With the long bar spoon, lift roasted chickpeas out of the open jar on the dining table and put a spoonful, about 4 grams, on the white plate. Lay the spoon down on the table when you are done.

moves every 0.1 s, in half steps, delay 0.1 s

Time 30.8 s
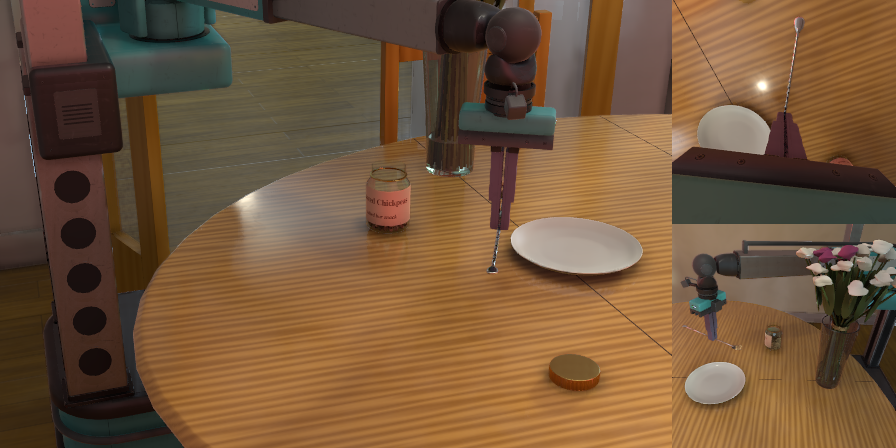C525 R559648566500600499403500524003e543579586

R516520494496530500500
R518522495494530500500
R518524497494530498500
R520526499492530496500
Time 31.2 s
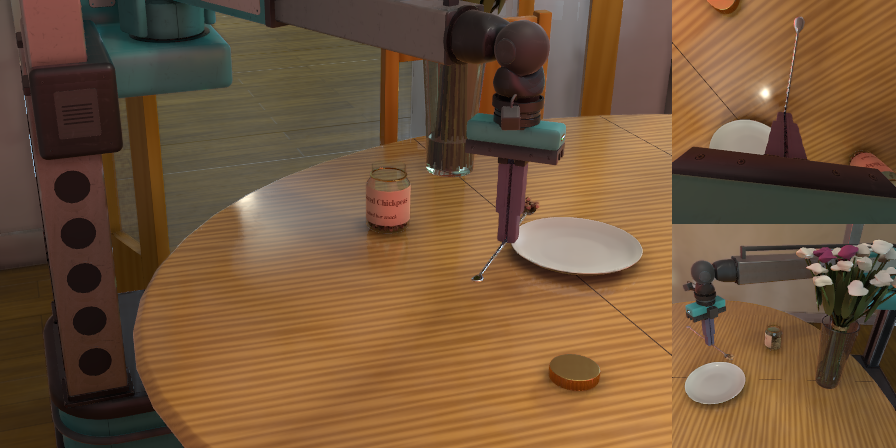C525 R562653564499600496410501544003e546583586

R520526499490530496500
R518526501484526493500
R516524502480520491500
R510512502476510491500
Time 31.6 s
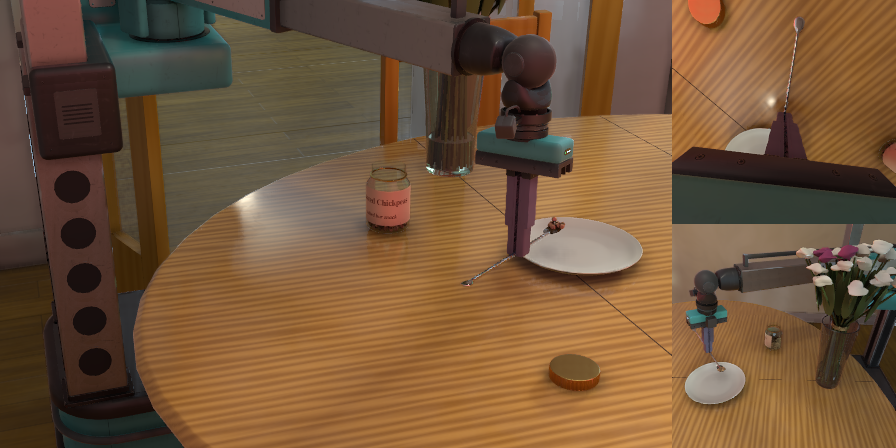C525 R566658564501599488422508562003e548588591

R506502502476500491500
R502498500474496487500
R502498500471494483500
R502496500473494481500
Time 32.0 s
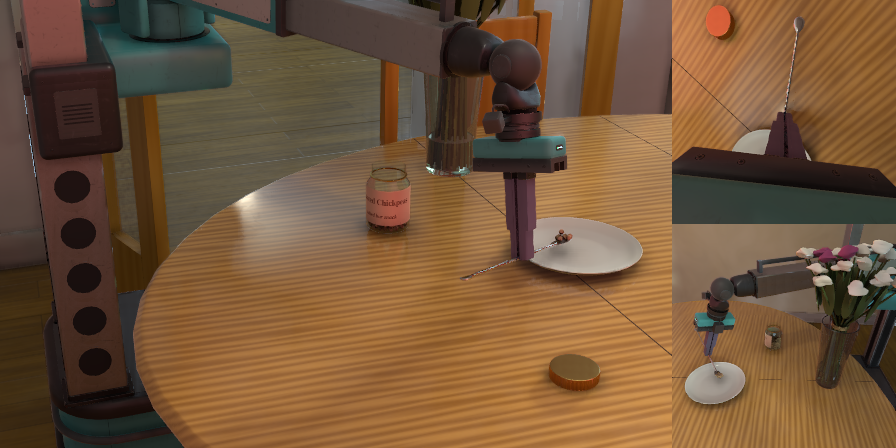C525 R567660564508595470425525561003e544592603

R504492500475492481500
R506488496476492485500
R508484490478494487500
R509482484482496491500
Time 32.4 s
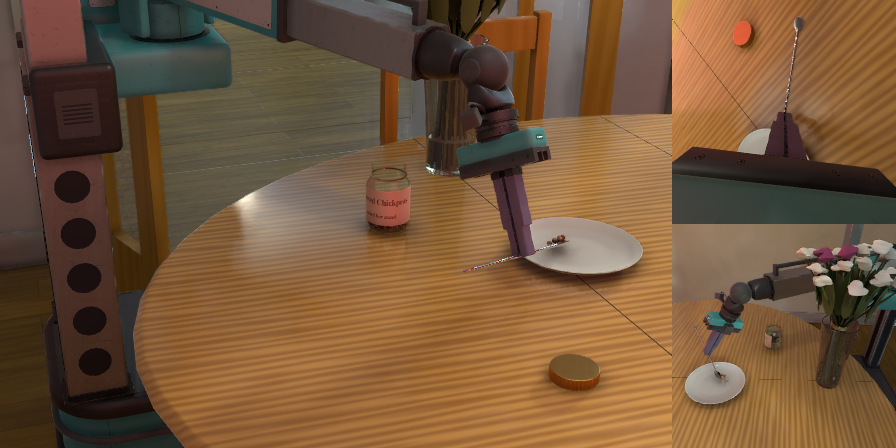C525 R568659564521586454427545551003e536596614

R509484482488498494500
R508490488
R504494496496500498500
R500498500498500500500
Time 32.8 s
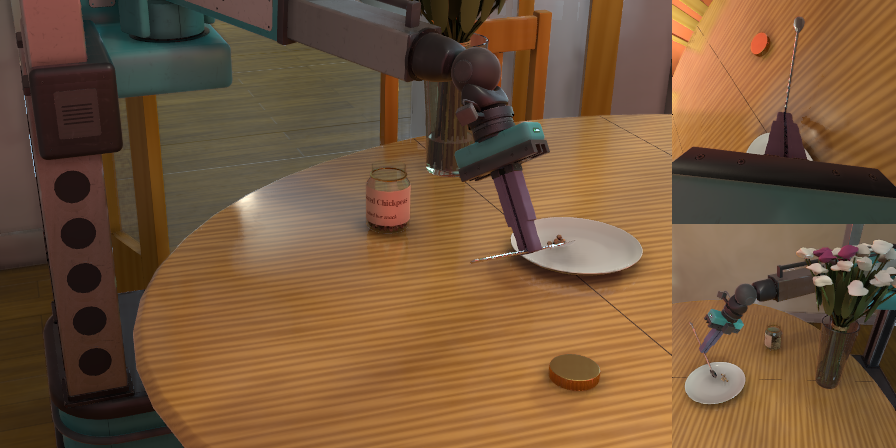C525 R570656561526581447428553545003e534597616

hold
hold
R490490506506500502500
R476482513512500506500
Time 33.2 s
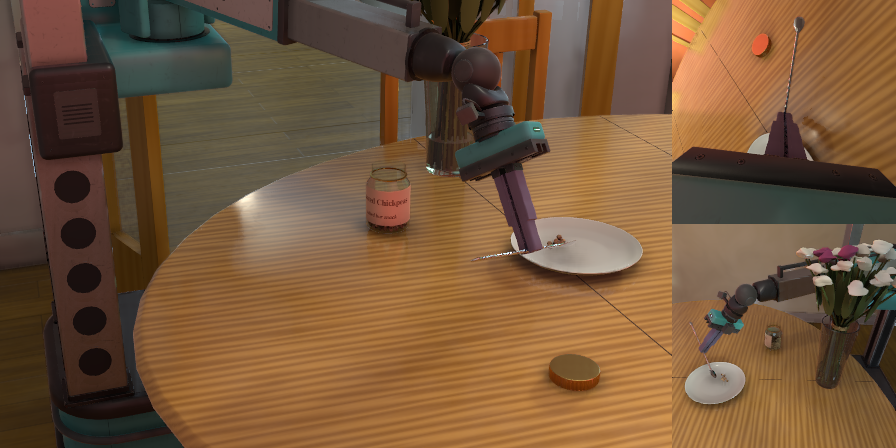C525 R570655561526580446428553544003e534597616

R455488525524498511500
R435502536534496515500
R419512547543496521500
R412520553547494525500
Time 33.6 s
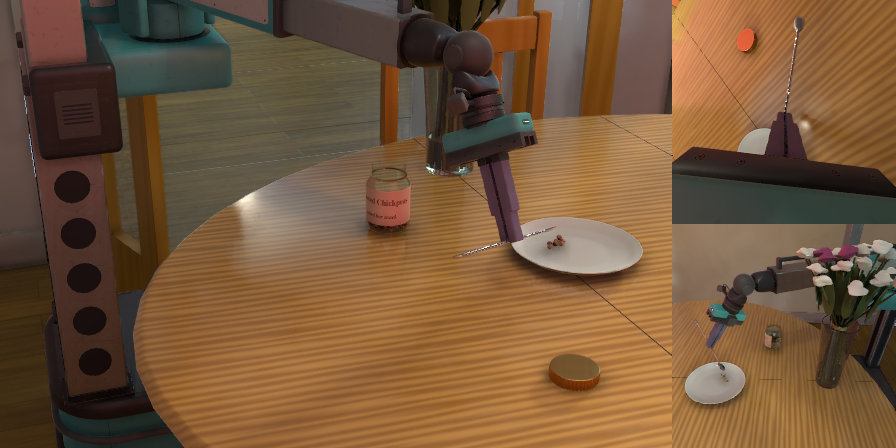C525 R561654566521589459424541551003e530590612

R414532553547492527500
R420542551543490525500
R439552538533492521500
R461554525520494515500
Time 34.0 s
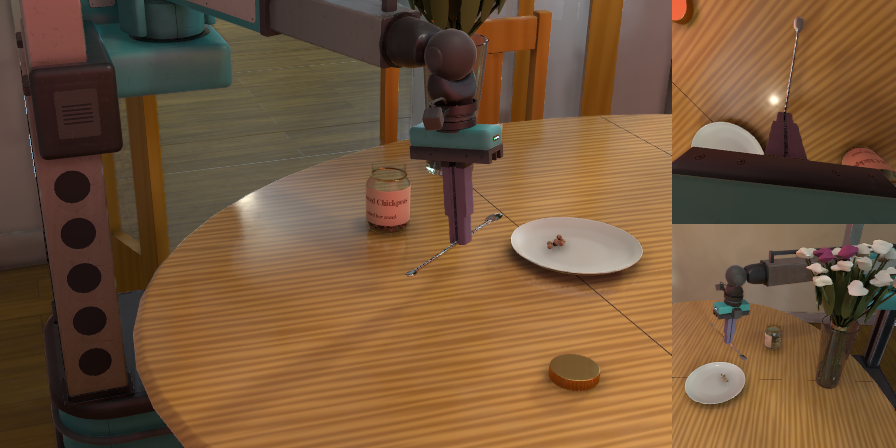C525 R544659576507599490417511555003e524589603

R482546513510498508500
R492534504
R498518500
R500506500
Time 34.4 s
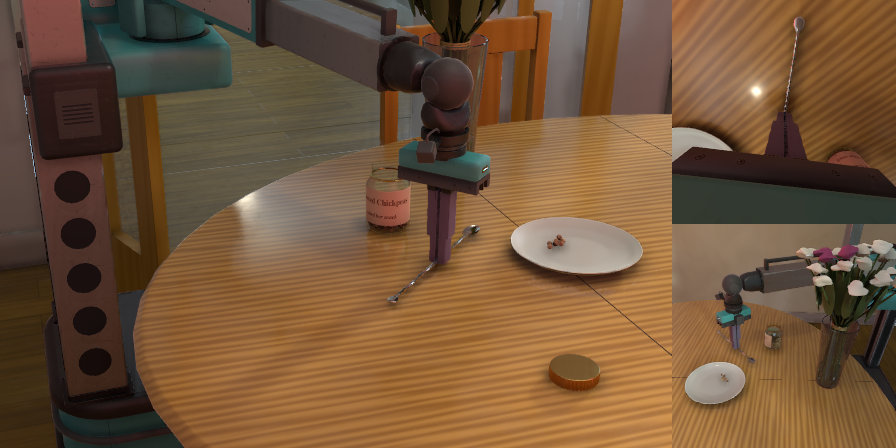C525 R539669580500600500415500553003e523597599

hold
hold
R500500500500500500533
hold
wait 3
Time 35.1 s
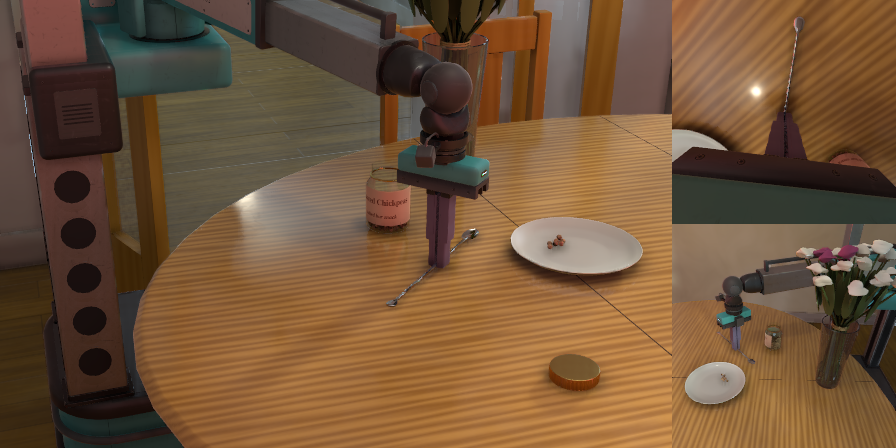C525 R539670580500600500415500553007e523598599

hold
hold
hold
R502494500
R502486500
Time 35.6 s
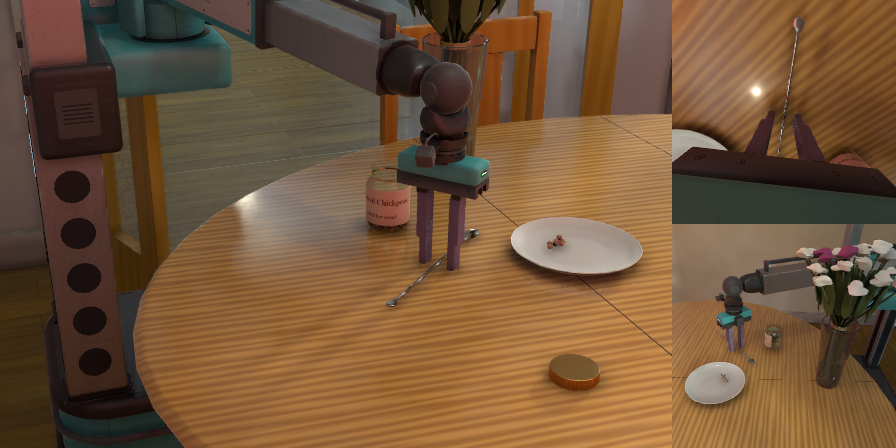C525 R539670580500600500415500553036e523598599

R500470500
R500452500
R500434500
R500420500
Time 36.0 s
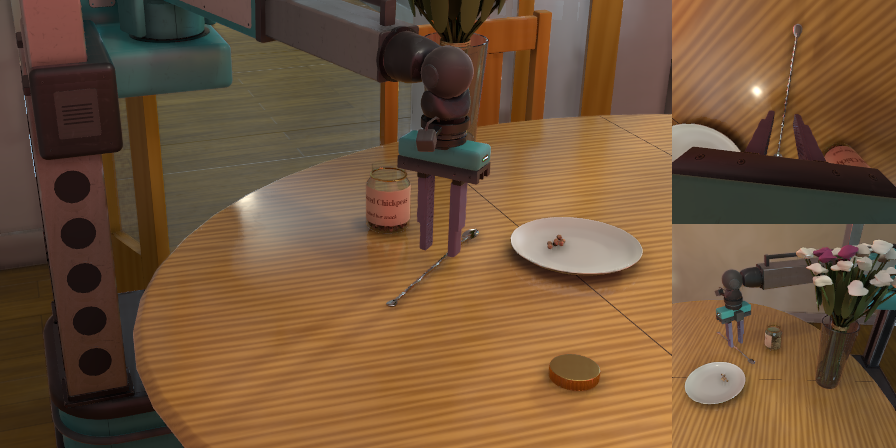C525 R539662580500600500415500553036e523593599

R500418500
R500424500
R500442500
R500462500
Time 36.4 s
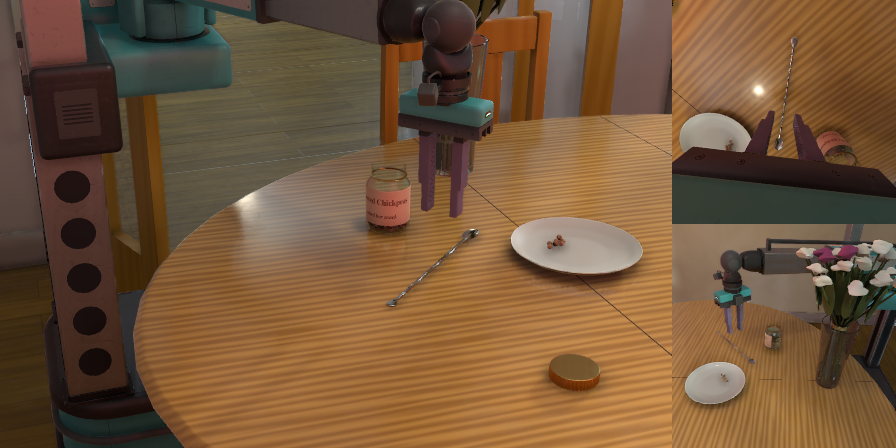C525 R539646580500600500415500553036e523578599

R500480500
R500492500
hold
hold
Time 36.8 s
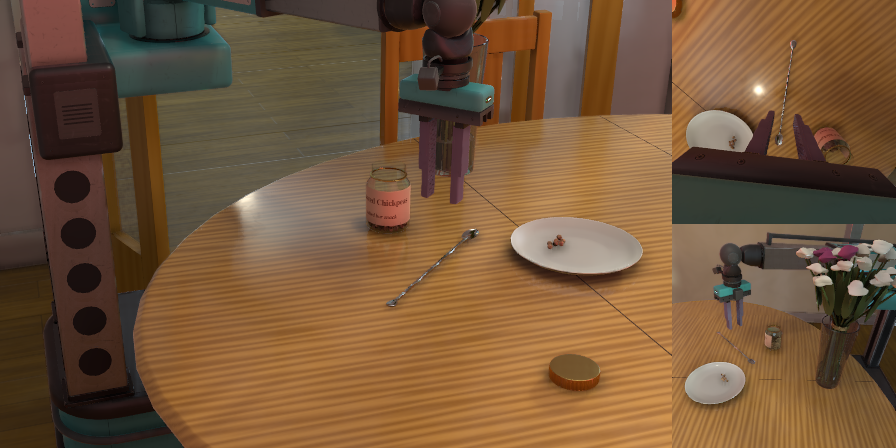C525 R539642580500600500415500553036e523574599

hold
hold
hold
hold
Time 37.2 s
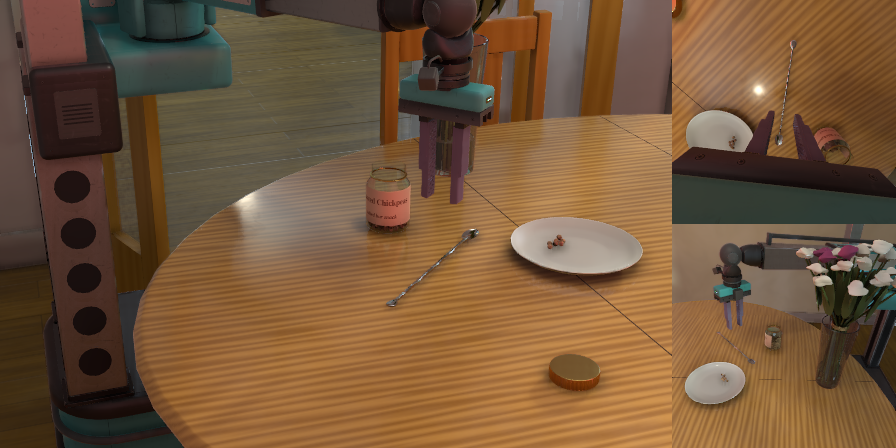C525 R539642580500600500415500553036e523574599

hold
hold
hold
hold
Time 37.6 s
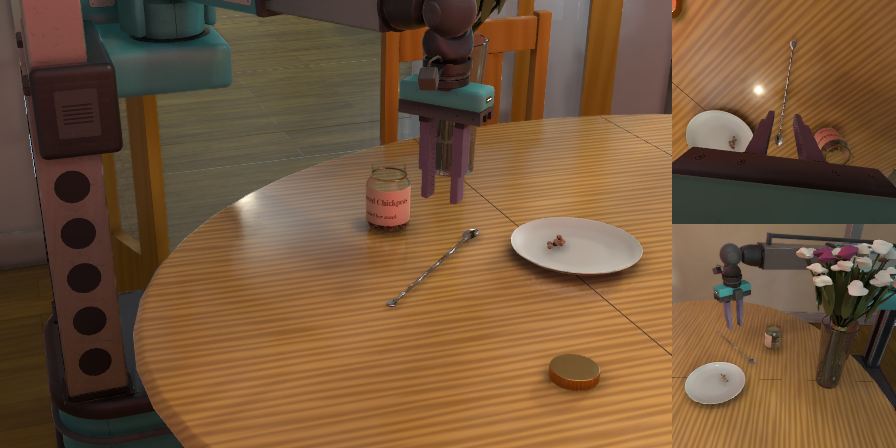C525 R539642580500600500415500553036e523574599

done
